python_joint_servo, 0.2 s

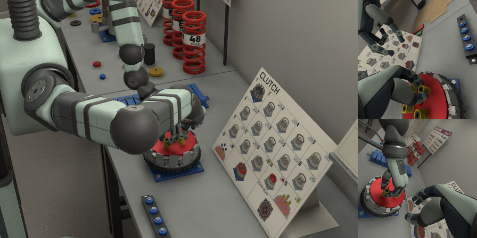R joints 130 65 44 129 28 -5 -75, 416 -157 192, -2 19 -98, 63 76 13, 29, tips 12 18 105, 20 60 106, 5 61 106, -8 34 55. L joints 128 -11 41 121 17 27 -16, 381 -72 110, 0 0 -100, -71 70 0, 16, tips 12 -23 105, 20 -50 105, 5 -53 106, -8 -36 47. Torso joints 698. Base. Camera 7 -1276 1054, 27 78 -57, 94 -33 -1
right.servo_j([2.261, 1.137, 0.760, 2.255, 0.482, -0.083, -1.316])
right.gripper.move(0.029)
right.move_thumb(0.012, 0.018, 0.105)
right.move_index(0.020, 0.060, 0.106)
right.move_middle(0.005, 0.061, 0.106)
right.move_ring(-0.008, 0.034, 0.055)
left.servo_j([2.228, -0.189, 0.720, 2.115, 0.291, 0.463, -0.280])
left.gripper.move(0.016)
left.move_thumb(0.012, -0.023, 0.105)
left.move_index(0.020, -0.050, 0.105)
left.move_middle(0.005, -0.053, 0.106)
left.move_ring(-0.008, -0.036, 0.047)
torso.move(0.698)
base.move(0.000, 0.000, 0.000)

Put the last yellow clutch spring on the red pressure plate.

right.gripper.move(0.030)
left.servo_j([2.228, -0.189, 0.720, 2.116, 0.291, 0.463, -0.280])
left.gripper.move(0.027)
left.move_thumb(0.012, -0.019, 0.105)
left.move_index(0.020, -0.058, 0.105)
left.move_middle(0.005, -0.058, 0.106)
left.move_ring(-0.008, -0.035, 0.050)
